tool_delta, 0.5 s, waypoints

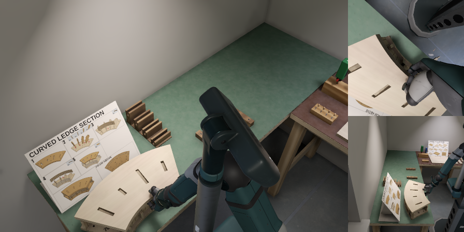R -108 1197 666, -64 35 69, 12 93 -36, 12, tips 21 45 81, 22 69 124, 6 74 124. Base. Camera 1322, 0 75 66, 100 0 0

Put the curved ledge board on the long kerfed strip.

R504519487505499501497t500500500i500493498m496501502 B500500500
